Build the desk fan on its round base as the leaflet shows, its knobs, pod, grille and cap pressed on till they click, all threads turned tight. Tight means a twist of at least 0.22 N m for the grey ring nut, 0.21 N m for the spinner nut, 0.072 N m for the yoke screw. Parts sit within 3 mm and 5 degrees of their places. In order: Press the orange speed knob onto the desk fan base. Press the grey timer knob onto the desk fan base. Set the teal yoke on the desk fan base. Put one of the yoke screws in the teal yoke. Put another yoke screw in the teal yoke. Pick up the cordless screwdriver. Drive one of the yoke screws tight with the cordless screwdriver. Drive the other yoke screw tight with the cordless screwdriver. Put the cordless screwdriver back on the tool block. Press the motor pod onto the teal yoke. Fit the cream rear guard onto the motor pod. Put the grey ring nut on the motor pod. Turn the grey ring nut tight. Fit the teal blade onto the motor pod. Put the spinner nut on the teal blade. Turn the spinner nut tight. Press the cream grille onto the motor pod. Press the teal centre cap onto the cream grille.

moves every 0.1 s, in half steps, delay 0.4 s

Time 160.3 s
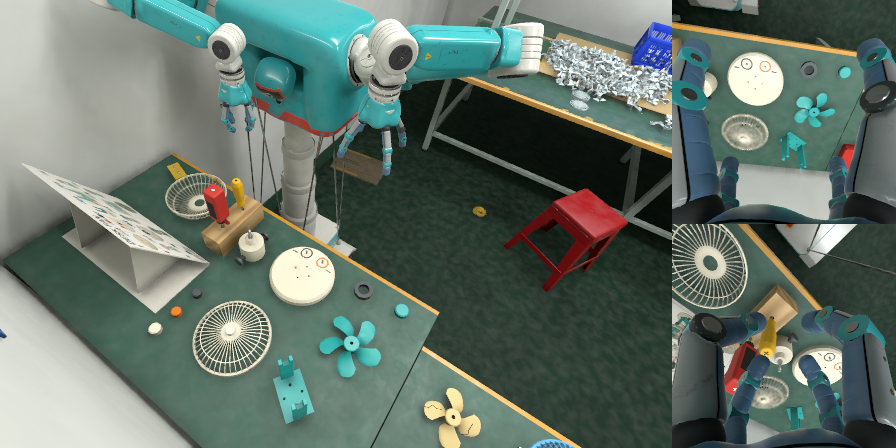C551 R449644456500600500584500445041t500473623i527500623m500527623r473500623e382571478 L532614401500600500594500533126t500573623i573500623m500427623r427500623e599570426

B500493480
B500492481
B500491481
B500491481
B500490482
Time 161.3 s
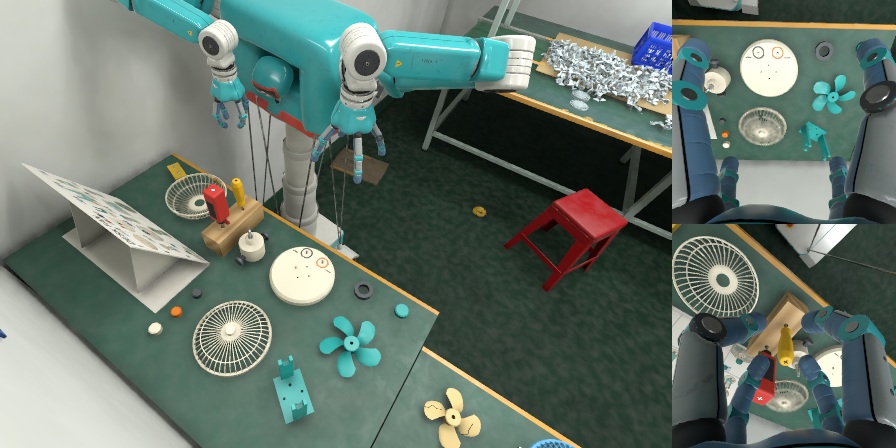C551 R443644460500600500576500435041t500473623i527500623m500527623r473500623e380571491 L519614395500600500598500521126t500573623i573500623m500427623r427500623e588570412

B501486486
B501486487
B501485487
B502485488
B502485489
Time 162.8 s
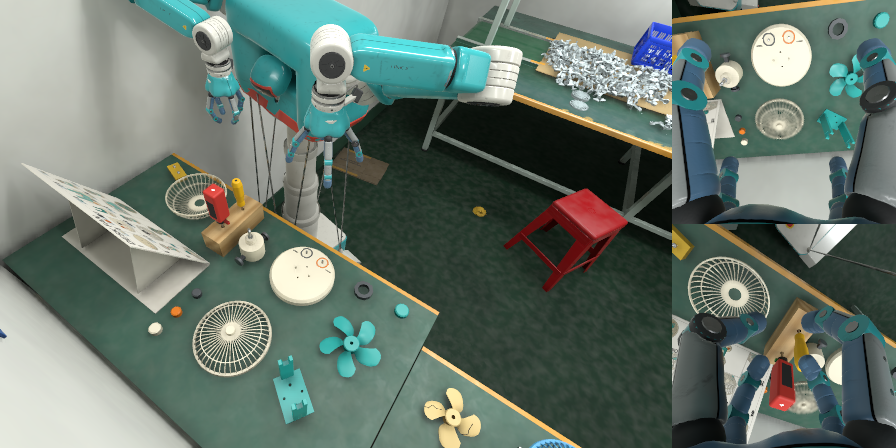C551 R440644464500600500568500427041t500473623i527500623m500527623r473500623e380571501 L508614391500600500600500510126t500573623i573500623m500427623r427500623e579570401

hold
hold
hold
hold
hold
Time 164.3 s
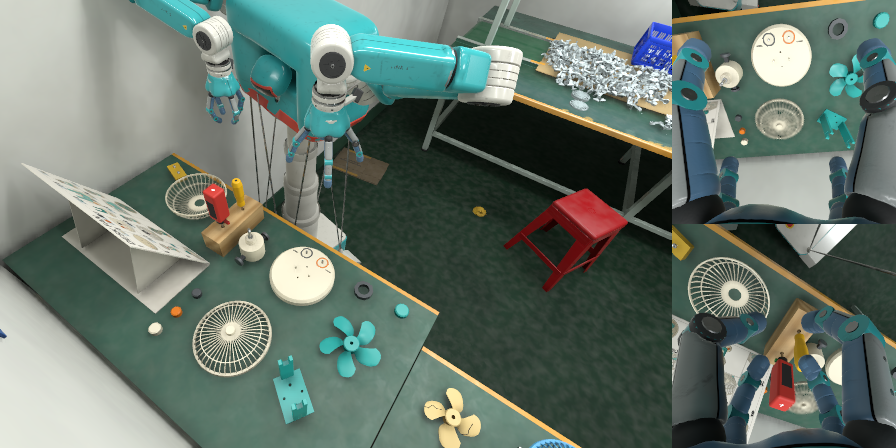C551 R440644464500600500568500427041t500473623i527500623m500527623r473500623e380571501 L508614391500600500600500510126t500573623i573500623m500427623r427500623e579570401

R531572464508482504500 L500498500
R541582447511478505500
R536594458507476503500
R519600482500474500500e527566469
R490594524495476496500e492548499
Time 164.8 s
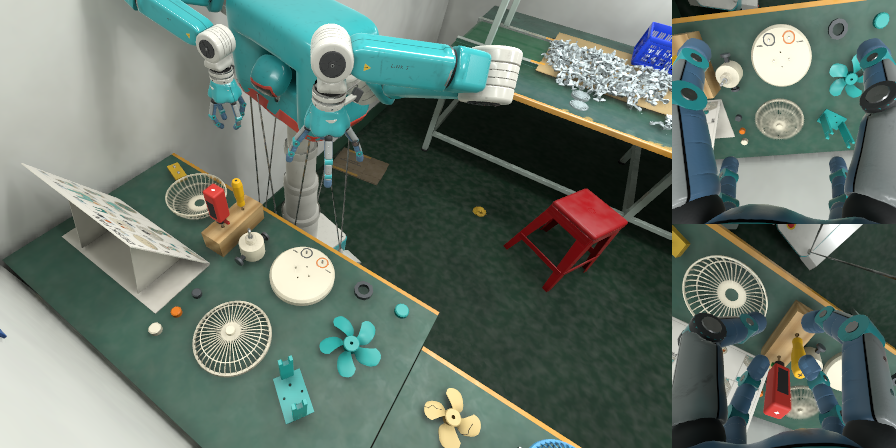C551 R442652462499600502573502431041t500473623i527500623m500527623r473500623e384578494 L508614391500600500600500510126t500573623i573500623m500427623r427500623e579570401

R469582556491478494500e460538523
R469564556491480494500
R479548539495486496500
R491526521497492500500
hold
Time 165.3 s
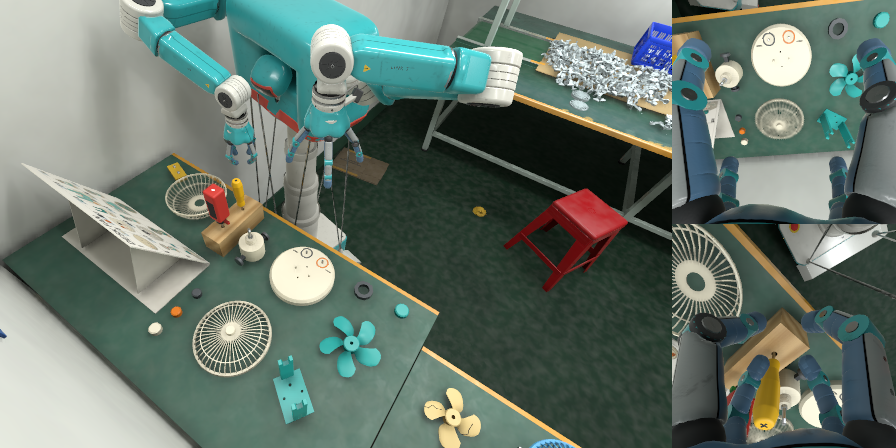C551 R445678459498600504586504449041t500473623i527500623m500527623r473500623e387594489 L508614391500600500600500510126t500573623i573500623m500427623r427500623e579571400

R500498500500500500500
hold
hold
hold
B500500502
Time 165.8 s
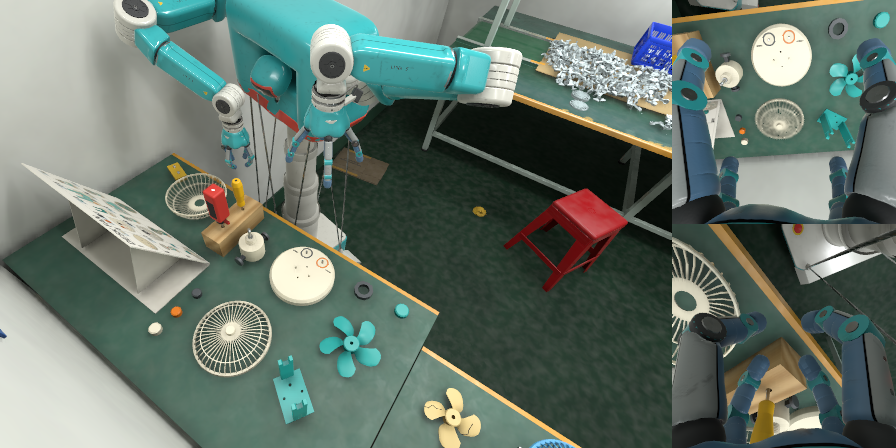C551 R441687466500600500591500458041t500473623i527500623m500527623r473500623e383597491 L508614391500600500600500510126t500573623i573500623m500427623r427500623e579571400

B500500507
B500500515
B500500523
R504496502 L507498503 B500501529
B500502533
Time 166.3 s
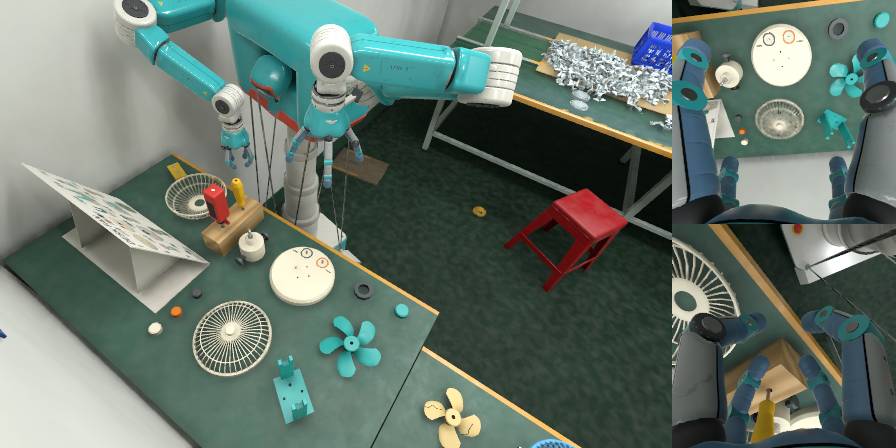C551 R441687466500600500591500457041t500473623i527500623m500527623r473500623e383597491 L508614391500600500600500510126t500573623i573500623m500427623r427500623e579571401

B500503537
B500504543
R502498499 B501505548
R503498501 L502496504 B501506552
B500508555
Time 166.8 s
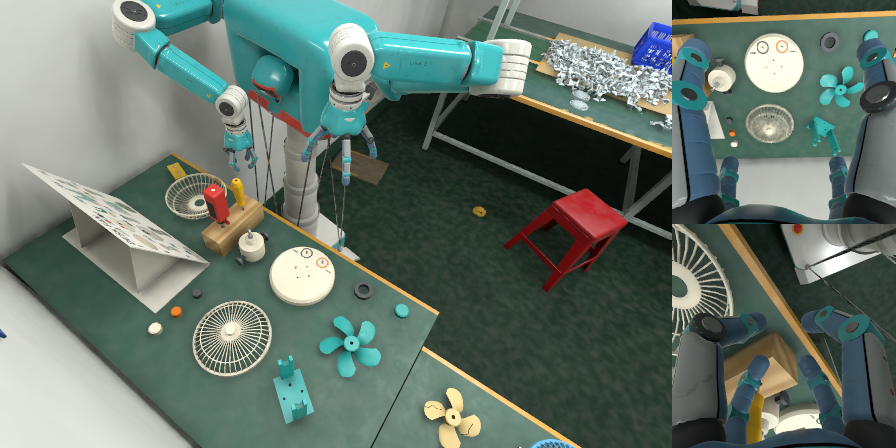C551 R445687462500600500594500466041t500473623i527500623m500527623r473500623e385597481 L518614395500600500598500519126t500573623i573500623m500427623r427500623e589570412

B500509560
B500510565
L503498501 B500513567
L502498499 B500514570
B501516573
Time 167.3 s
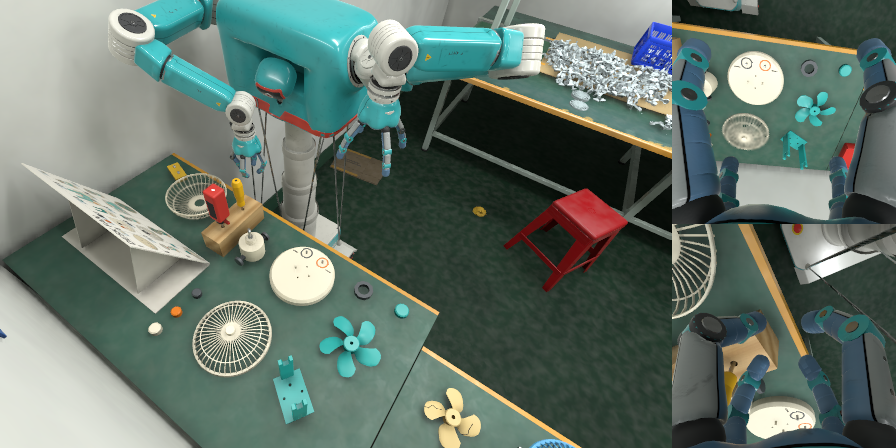C551 R453687456500600500599500484041t500473623i527500623m500527623r473500623e391597462 L537614403500600500593500537126t500573623i573500623m500427623r427500623e605570436

B501519575
R502498500 B501521577
B502523579
B504525584
L502498502 B506528578
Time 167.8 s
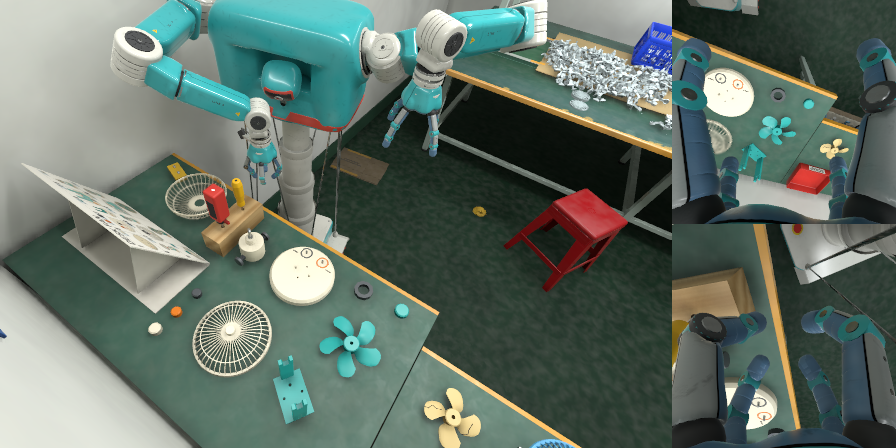C551 R466687450500600500599500511041t500473623i527500623m500527623r473500623e405597439 L562614422500600500580500561126t500573623i573500623m500427623r427500623e618570471

B506530568
B505531570
B505533572
B505536568
B504538565
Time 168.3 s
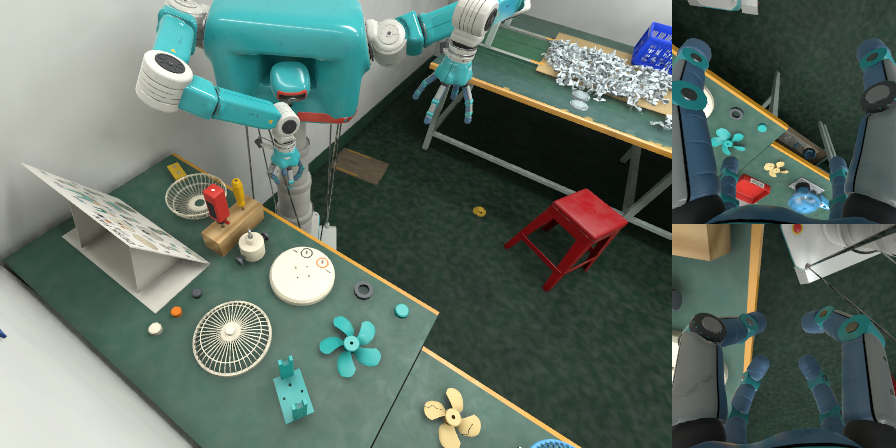C551 R484687447500600500591500542041t500473623i527500623m500527623r473500623e429597417 L583614450500600500556500583126t500573623i573500623m500427623r427500623e620570516

B503539565
B503541563
B503544558
B502546557
L503498500 B502548556
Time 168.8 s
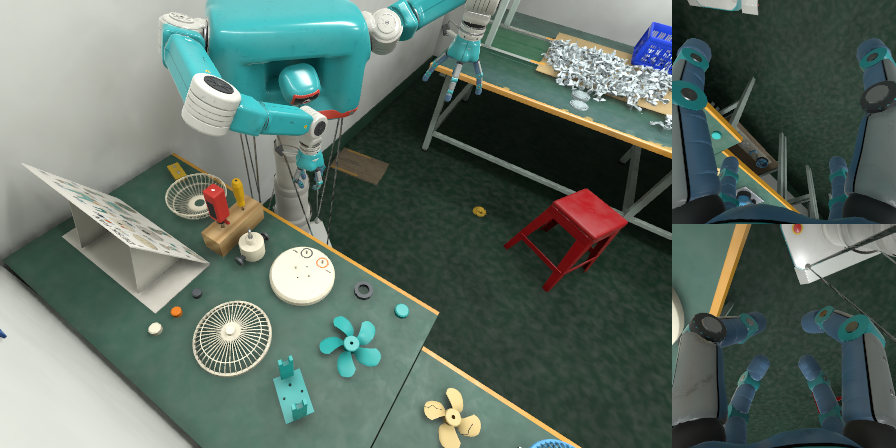C551 R501687447500600500572500569041t500473623i527500623m500527623r473500623e459597401 L595615482499600500527500596126t500573623i573500623m500427623r427500623e608570556

B502550551
R500498500 B501552546
B500554543
B499556540
B499558534
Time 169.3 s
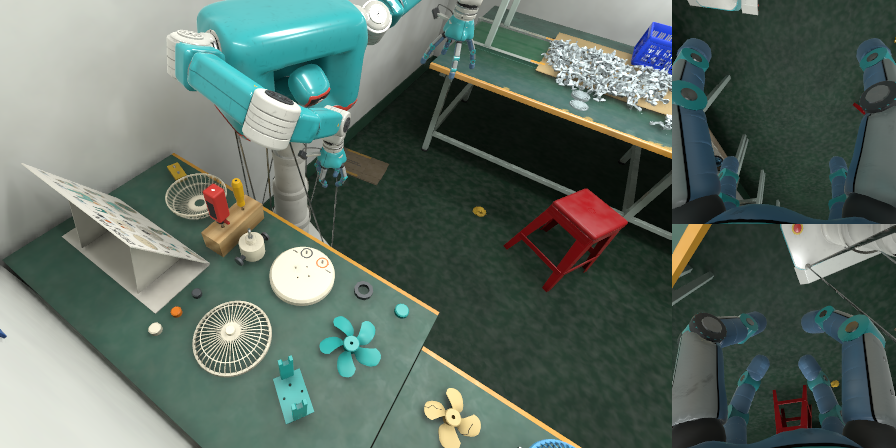C551 R516687452500600500550500587041t500473623i527500623m500527623r473500623e489597396 L596614512500600500499500600126t500573623i573500623m500427623r427500623e589570586

B499559529
B499561524
B498562520
L499498498 B497563514
B497564510
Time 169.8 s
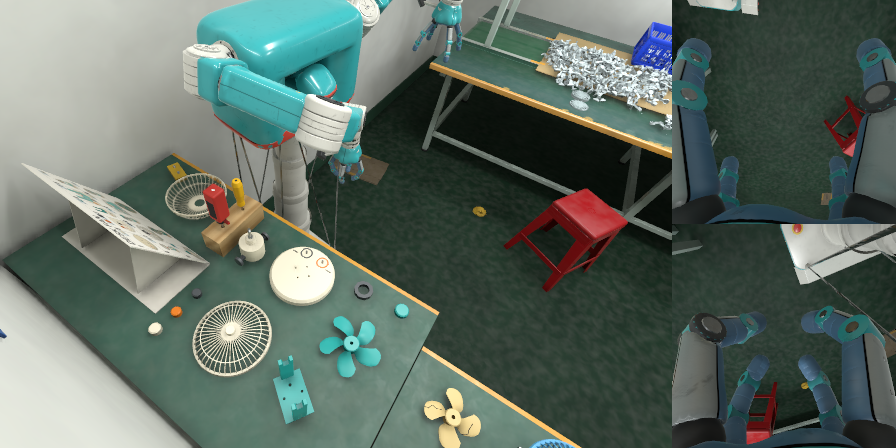C551 R527687458500600500530500595041t500473623i527500623m500527623r473500623e512597397 L592614533500600500477500597126t500573623i573500623m500427623r427500623e570570604

B496565514
B496565514
B496565518
hold
B502566517
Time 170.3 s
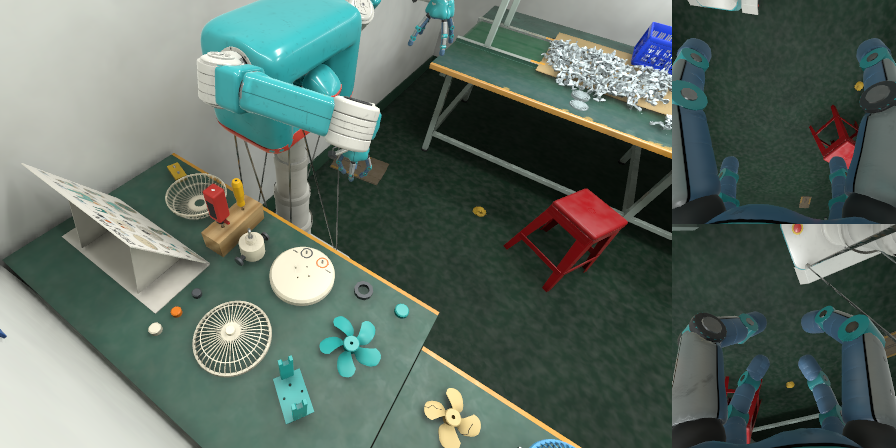C551 R532687460500600500521500598041t500473623i527500623m500527623r473500623e520597398 L589614542500600500467500595126t500573623i573500623m500427623r427500623e563570608

B512566506
B524566485
R506500494 B533565478
B542564478
L500498500 B550563478
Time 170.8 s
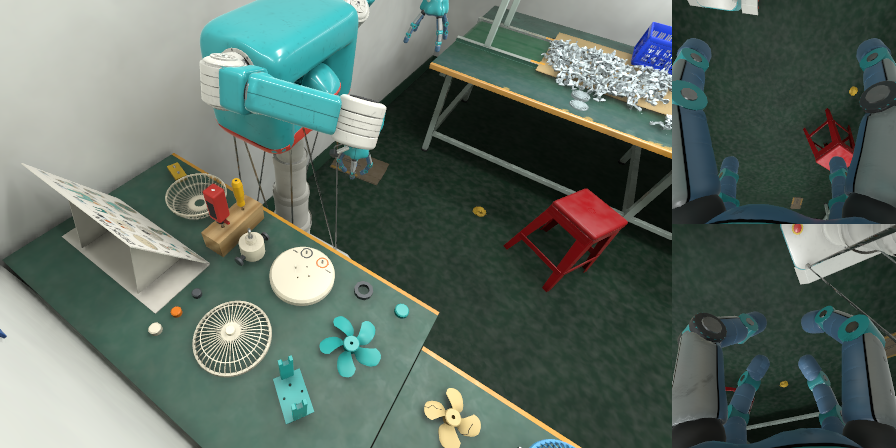C551 R534687464501600500514500599041t500473623i527500623m500527623r473500623e529597400 L585614549500600500461500592126t500573623i573500623m500427623r427500623e556570613

B558562478
B564561478
B569560478
B571559479
B571558479
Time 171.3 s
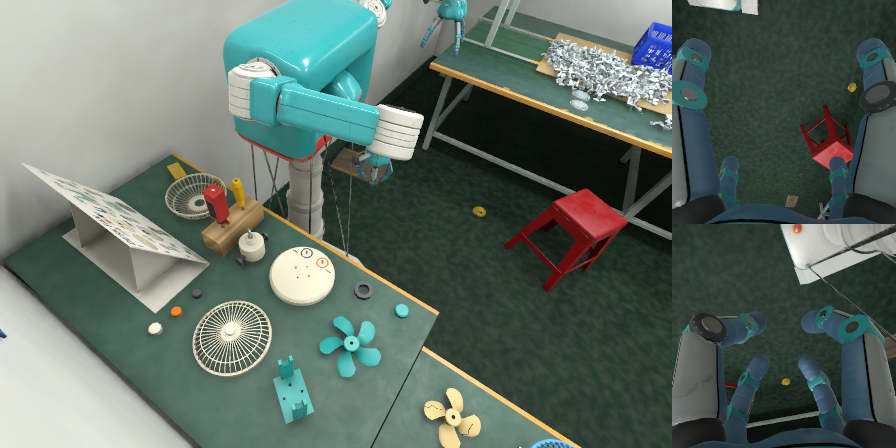C551 R553687453500600500514500599041t500473623i527500623m500527623r473500623e549597389 L604614539500600500461500592126t500573623i573500623m500427623r427500623e577570602

B570557478
L496496501 B567556478
B561555478
B555554478
B547553478
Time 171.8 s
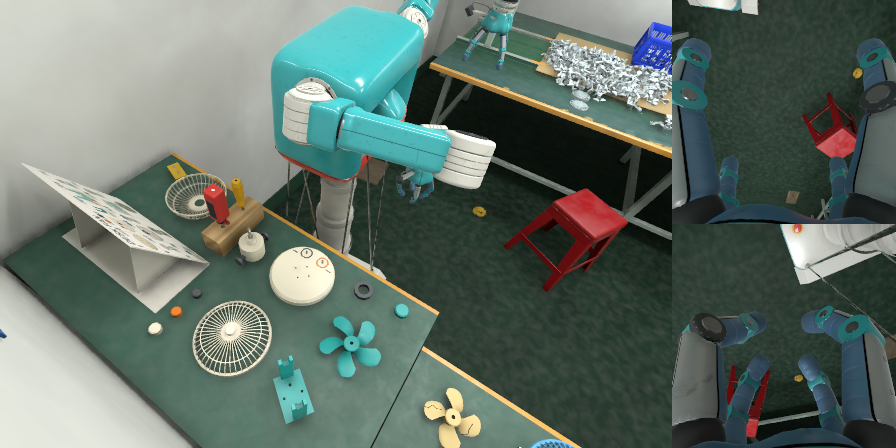C551 R584687436500600500514500599041t500473623i527500623m500527623r473500623e580597371 L635614521500600500461500592126t500573623i573500623m500427623r427500623e607570584

B537553478
B527553477
R494496502 B517553476
B508553474
B504553468
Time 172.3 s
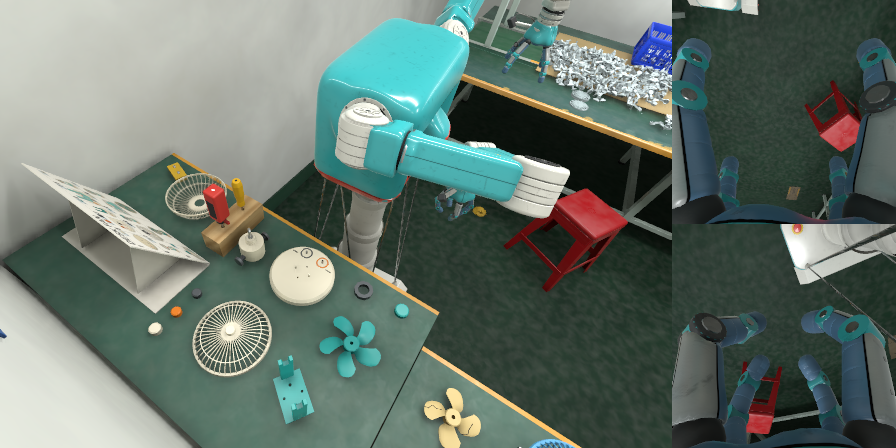C551 R608687422500600500513500599041t500473623i527500623m500527623r473500623e602597359 L659614508499600500461500592126t500573623i573500623m500427623r427500623e629570572

B502551476
B502550483
B502550469
B501549452
L497498495 B500548448
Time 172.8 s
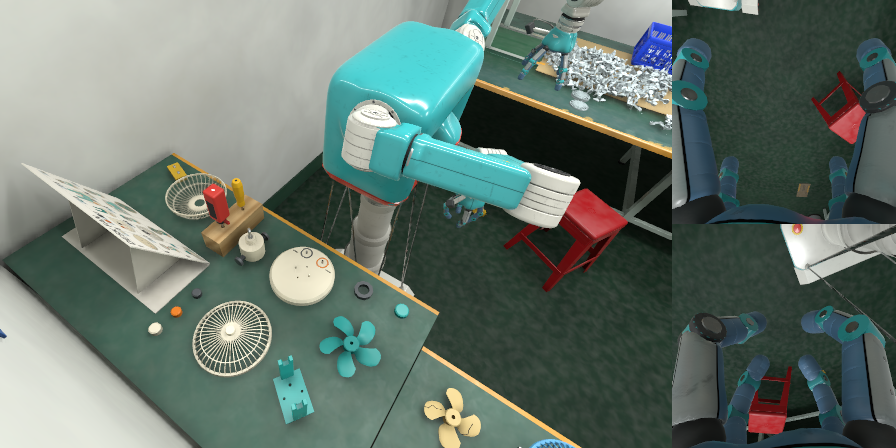C551 R609687417500600500521500598041t500473623i527500623m500527623r473500623e598597355 L667614498500600500468500595126t500573623i573500623m500427623r427500623e641570565

L500498496 B499547449
B498545442
R498498501 B498543433
B497541429
L499498496 B495540419
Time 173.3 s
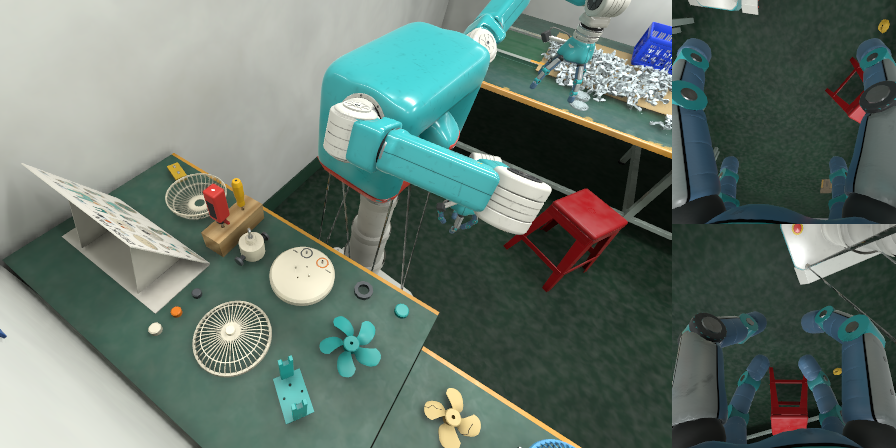C551 R603687410500600500536500593041t500473623i527500623m500527623r473500623e580597351 L673614482500600500483500599126t500573623i573500623m500427623r427500623e660571550

B493538416
B493534434
B494530442
B495527437
B496526433
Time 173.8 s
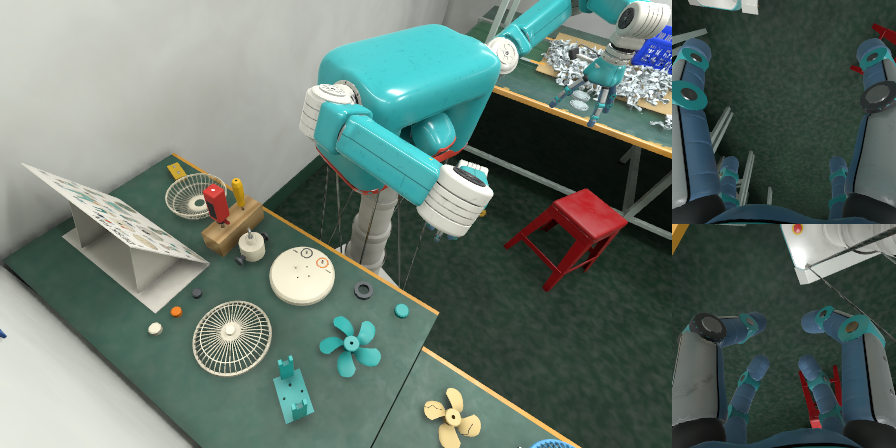C551 R590687402500600500562500579041t500473623i527500623m500527623r473500623e549597352 L677615449499600500513500599126t500573623i573500623m500427623r427500623e687571517

B496524435
B496522440
B497520451
B498518457
L500498500 B499517462
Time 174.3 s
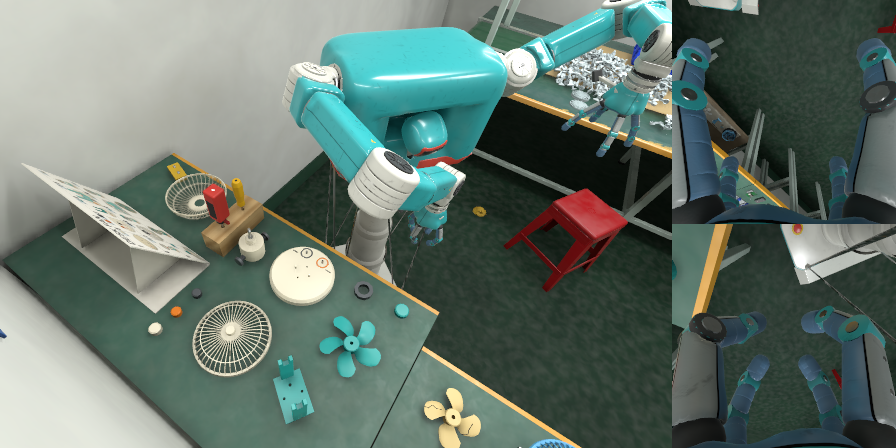C551 R576687399500600500579500561041t500473623i527500623m500527623r473500623e524597360 L673614423500600500537500593126t500573623i573500623m500427623r427500623e699571487

B500516469
B500515478
L501498504 B500514486
hold
L498496506
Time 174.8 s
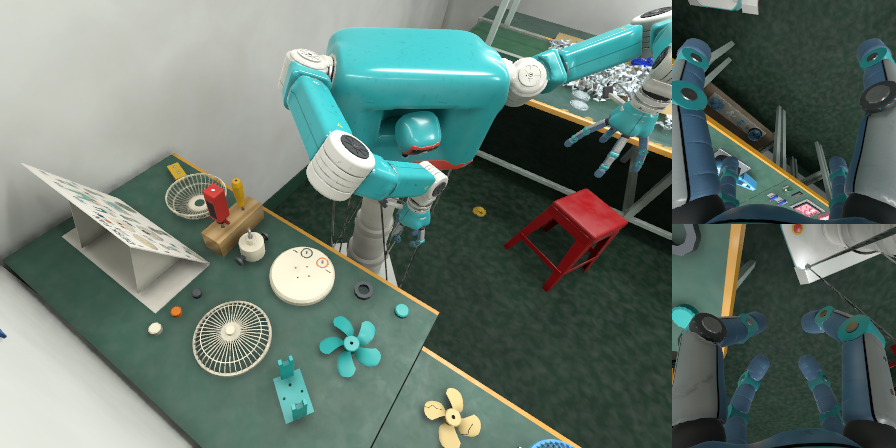C551 R567687398500600500588500547041t500473623i527500623m500527623r473500623e512597368 L667614406500600500552500586126t500573623i573500623m500427623r427500623e702571468

hold
hold
R473500492500510500500 B500500500
R444502484500520500500
R419504476500528500500
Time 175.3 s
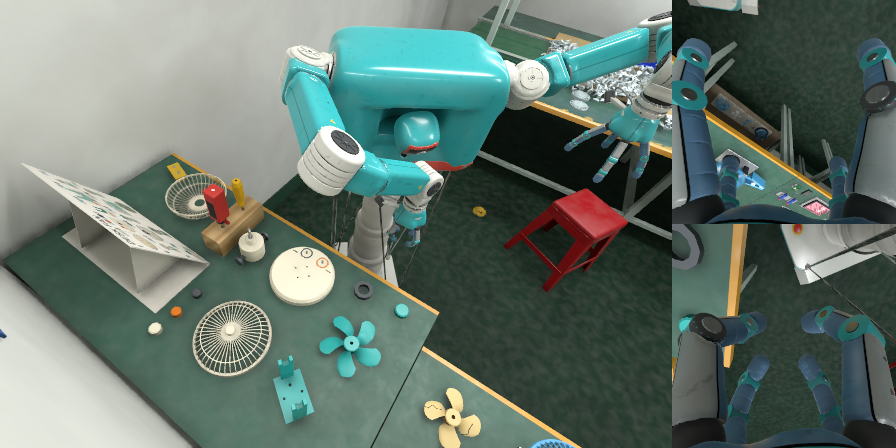C551 R566687399500600500590500544041t500473623i527500623m500527623r473500623e510597369 L665614404500600500554500584126t500573623i573500623m500427623r427500623e702571466

R403508469501532502500
R394510465501536502500
R390510464499538502500e393490508
R389510465499538504500
R389510465499536504500
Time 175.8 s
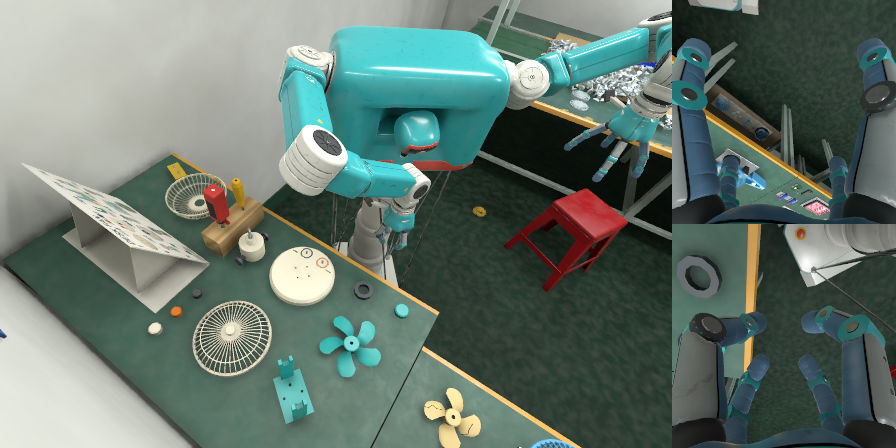C551 R553688395500600500596500529041t500473623i527500623m500527623r473500623e494597367 L665614404500600500554500584126t500573623i573500623m500427623r427500623e702571466

R389512465499536502500
R389514465499538502500
R391516466499538504500
R391516466499536504500e422488546
R391516468499536502500
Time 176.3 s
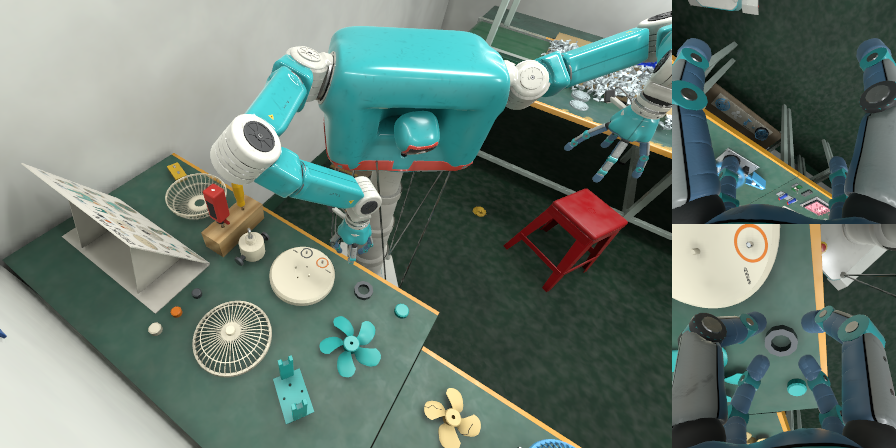C551 R523691384498600500600502495041t500473623i527500623m500527623r473500623e464595373 L665614404500600500554500584126t500573623i573500623m500427623r427500623e702571465

R391516466499538502500
R389516465499538504500
R389514465499538504500
R391512466499538502500
R391508468499536502500e468494537
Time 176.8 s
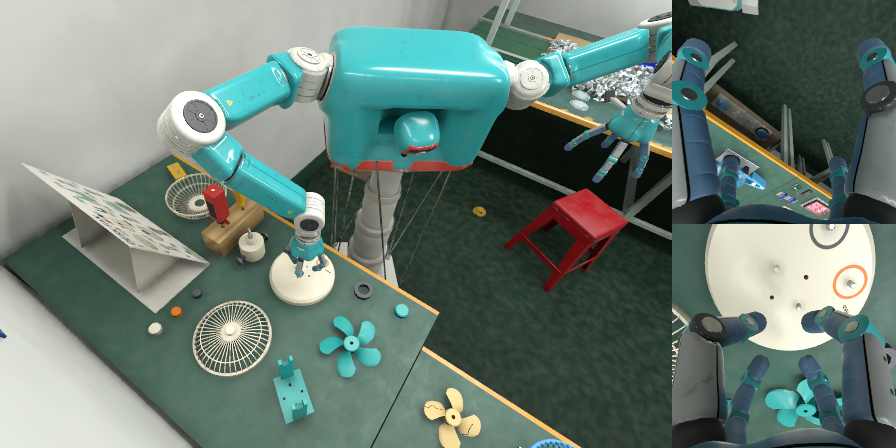C551 R493696375496600501592504460041t500473623i527500623m500527623r473500623e442593386 L665614404500600500554500584126t500573623i573500623m500427623r427500623e702571465

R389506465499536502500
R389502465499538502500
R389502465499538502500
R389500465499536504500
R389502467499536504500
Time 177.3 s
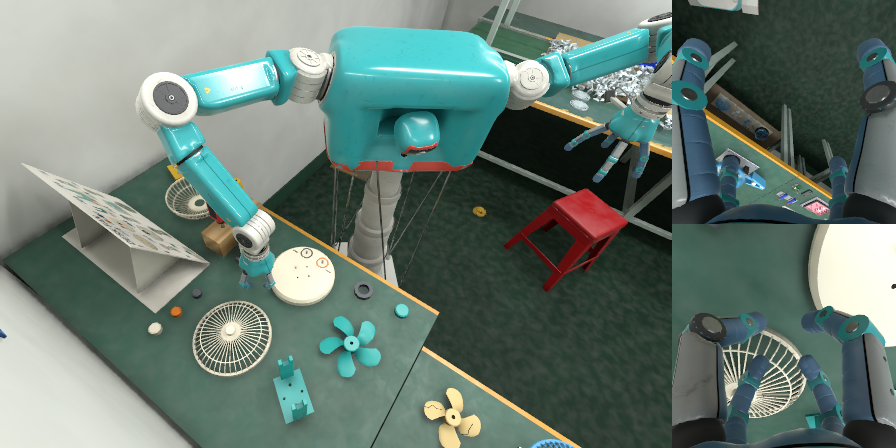C551 R463700365494600503572506431041t500473623i527500623m500527623r473500623e431592398 L665614404500600500554500584126t500573623i573500623m500427623r427500623e702571465

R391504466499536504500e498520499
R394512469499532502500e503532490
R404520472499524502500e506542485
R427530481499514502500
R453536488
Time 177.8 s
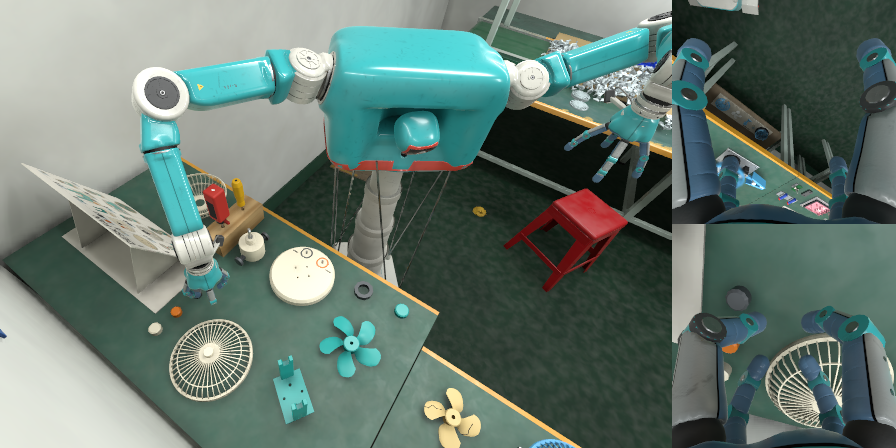C551 R433701356493600504543507410041t500473623i527500623m500527623r473500623e427595402 L665614404500600500554500584126t500573623i573500623m500427623r427500623e702571465

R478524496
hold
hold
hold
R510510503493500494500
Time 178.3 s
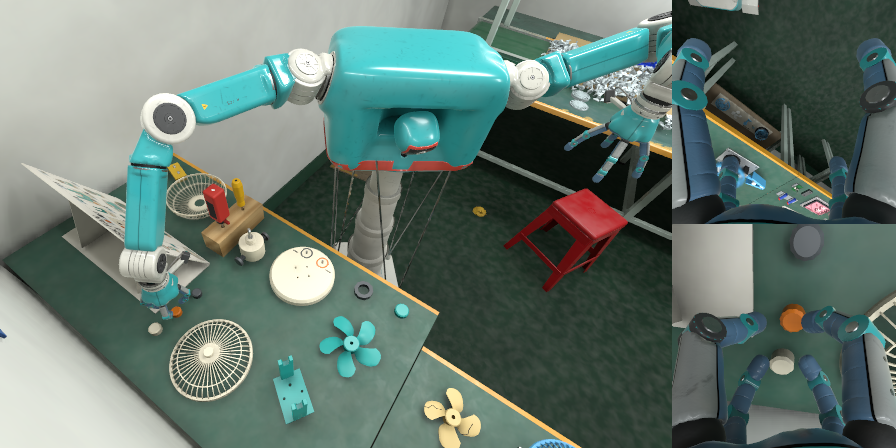C551 R413709350493600505529507405041t500473623i527500623m500527623r473500623e429606399 L665614404500600500554500584126t500573623i573500623m500427623r427500623e702571465

R519524506489500486500
R515530506493500490500
R506530502
R502526499
R500518500
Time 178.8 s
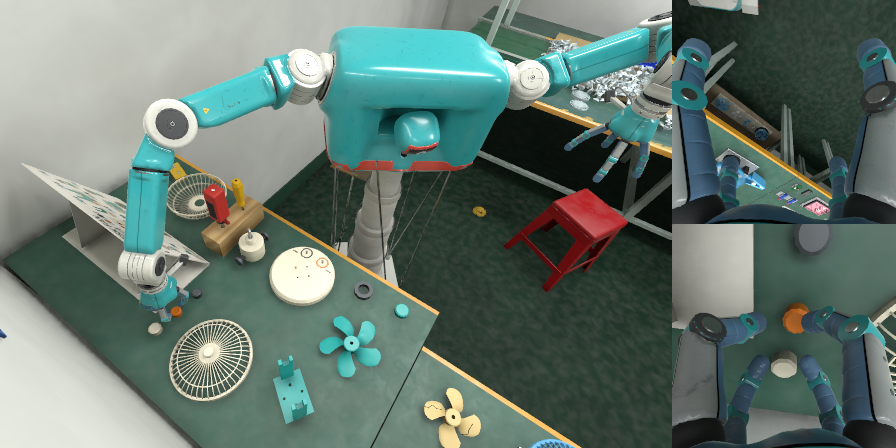C551 R415711350496600502529503404041t500473623i527500623m500527623r473500623e428608400 L665614404500600500554500584126t500573623i573500623m500427623r427500623e702571465

R499508502
hold
hold
hold
R498500499
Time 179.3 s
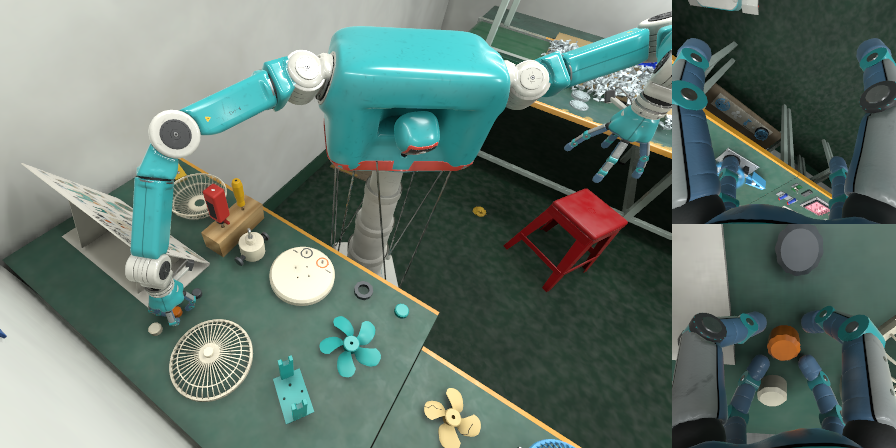C551 R416718350499600500529500404041t500473623i527500623m500527623r473500623e430613400 L665614404500600500554500584126t500573623i573500623m500427623r427500623e702571465

hold
R500500500
hold
hold
R499496502t500501500i499500500m500499500r501500500
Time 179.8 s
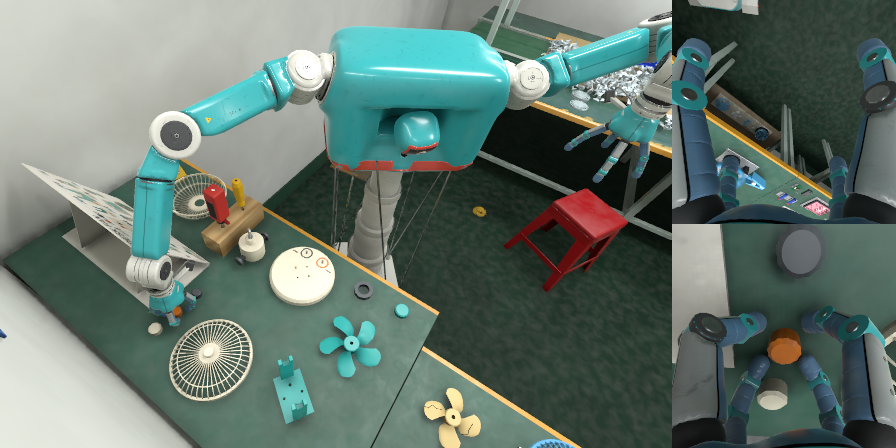C551 R416719350499600500529500404041t500473623i527500623m500527623r473500623e430613400 L665614404500600500554500584126t500573623i573500623m500427623r427500623e702571465

R499490502t500504500i496500500m500496500r505500500
Rt500512500i488500500m500488500r512500500
Rt500510500i490500500m500490500r510500500
R502498501t500509496i486500494m500486494r514500494
Rt500502500i497500500m500497500r504500500
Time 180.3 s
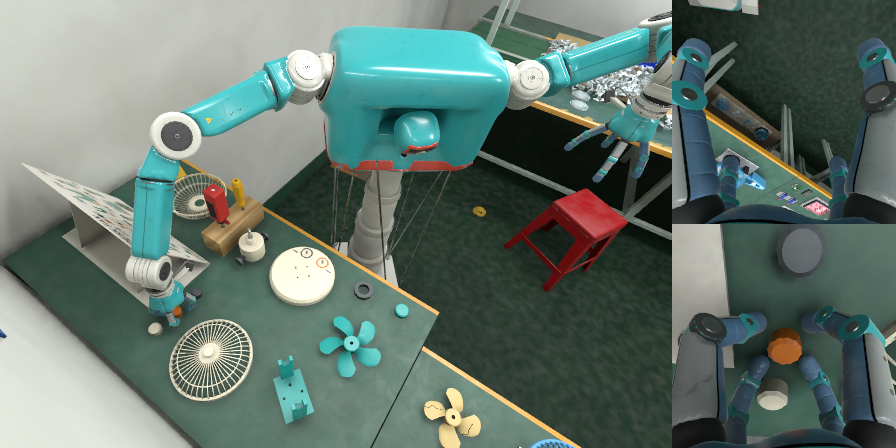C551 R416719350499600500529500404041t500473623i527500623m500527623r473500623e429613400 L665614404500600500554500584126t500573623i573500623m500427623r427500623e702571465

Rt500508497i489500495m500488495r512500495
Rt500518491i475500486m500474486r526500485
Rt500528480i462500469m500462468r538500468
Rm500463469r537500469
Rt500524483i466500474m500466473r534500473
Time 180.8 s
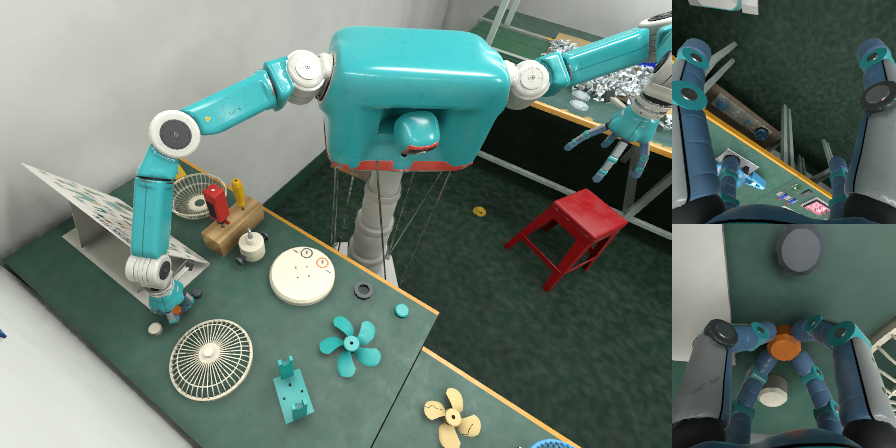C551 R416718350499600500529500404023t500482623i518500623m500518623r482500623e429613400 L665614404500600500554500584126t500573623i573500623m500427623r427500623e702571465

Rt500523485i467500476m500467475r533500475
hold
hold
R501476502
R508452500500502500500
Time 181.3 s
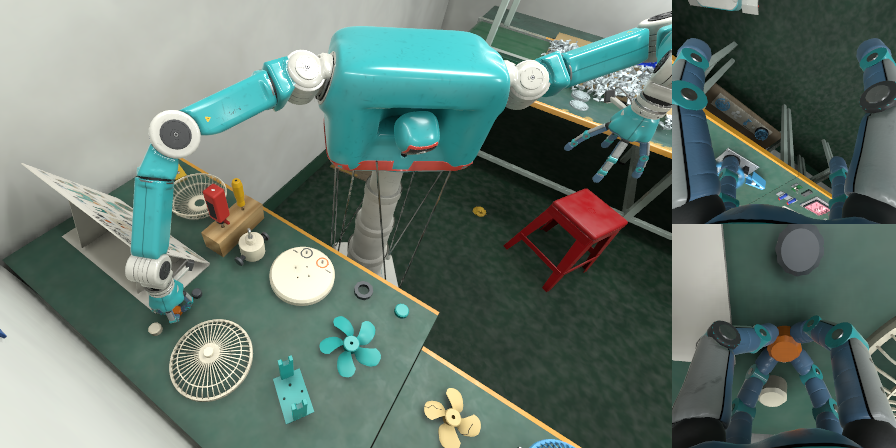C551 R416718350499600500529500404018t500485622i516500622m500516622r485500622e429613400 L665614404500600500554500584126t500573623i573500623m500427623r427500623e702571465

R536438498500506500500e493440502
R571440498499510502500i468500477m500467476r532500476
R600454500500512506500
R615472507502514507500
R622484519502514507500e529468467
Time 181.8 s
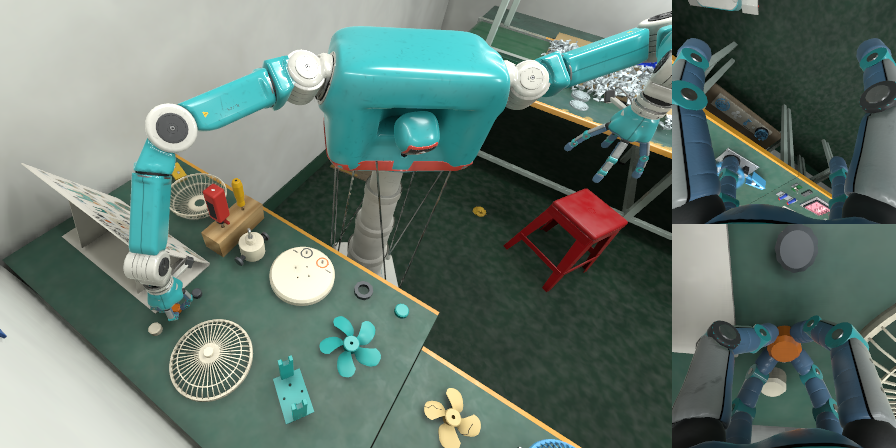C551 R418712350499600500528500404018t500485622i516500622m500516622r485500622e428605401 L665614404500600500554500584126t500573623i573500623m500427623r427500623e702571465

R620492533502514507500t500522486e525480472
R613496550502514507500e516496482
R603498568501514504500e515498484
R593498580499514502500e512498487
R589498587498514499500e507506492
